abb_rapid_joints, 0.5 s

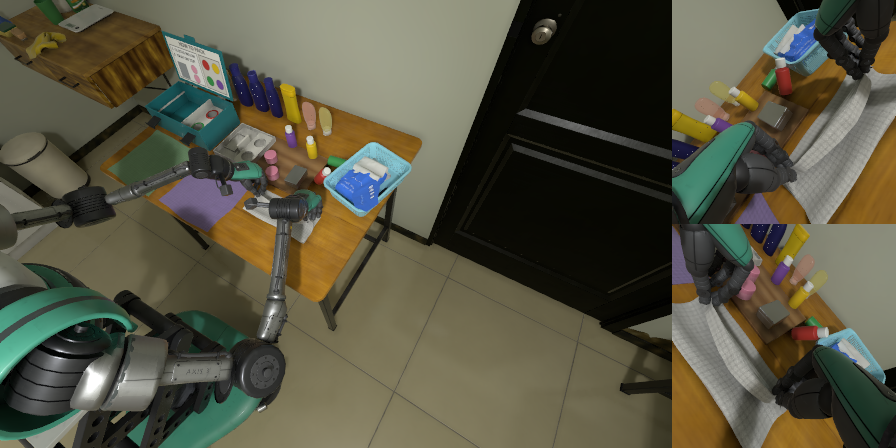R joints 36 39 -20 100 42 -71 5, 586 -246 760, -1 0 -100, 95 31 -1, 0, tips 13 44 124, 22 51 126, 1 51 126, -13 47 122, -28 49 110. L joints 58 7 -51 80 24 -72 25, 602 -63 756, 0 1 -100, -90 44 0, 0, tips 17 -41 126, 19 -55 126, 8 -52 127, -12 -47 122, -27 -49 109. Torso joints 171. Base. Camera 227 -613 1528, 42 30 -86, 48 -87 -7
T_ROB_R: MoveAbsJ [36.2,39.0,-20.1,100.1,42.2,-71.3,5.3], vmax, fine, tool0;
T_ROB_R: g_MoveTo 0.0;
T_ROB_R: Set_thumb [12.6,44.4,124.1];
T_ROB_R: Set_index [21.7,50.8,125.8];
T_ROB_R: Set_middle [1.2,51.3,125.6];
T_ROB_R: Set_ring [-12.5,47.2,122.0];
T_ROB_R: Set_little [-28.1,48.9,109.6];
T_ROB_L: MoveAbsJ [58.2,6.5,-51.3,80.1,23.6,-71.5,24.6], vmax, fine, tool0;
T_ROB_L: g_MoveTo 0.0;
T_ROB_L: Set_thumb [17.1,-40.9,125.9];
T_ROB_L: Set_index [19.0,-55.2,125.7];
T_ROB_L: Set_middle [7.6,-51.6,127.1];
T_ROB_L: Set_ring [-12.5,-46.6,122.0];
T_ROB_L: Set_little [-27.2,-48.6,109.1];
Set_torso [170.5];
Set_base [0.0,0.0,0.0];

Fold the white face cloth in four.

T_ROB_R: MoveAbsJ [33.8,39.3,-19.9,101.0,41.1,-69.4,6.0], vmax, fine, tool0;
T_ROB_R: Set_thumb [20.0,78.4,104.9];
T_ROB_R: Set_index [18.2,30.1,115.7];
T_ROB_R: Set_middle [4.7,39.2,119.5];
T_ROB_R: Set_little [-28.0,48.9,109.6];
T_ROB_L: MoveAbsJ [56.2,7.5,-51.9,82.0,22.4,-70.8,25.6], vmax, fine, tool0;
T_ROB_L: Set_thumb [19.5,-80.3,105.7];
T_ROB_L: Set_index [20.0,-35.2,116.8];
T_ROB_L: Set_middle [4.6,-37.8,120.2];
T_ROB_L: Set_ring [-12.4,-47.0,121.9];
T_ROB_L: Set_little [-27.0,-49.1,109.7];
Set_base [-0.1,0.0,0.0];
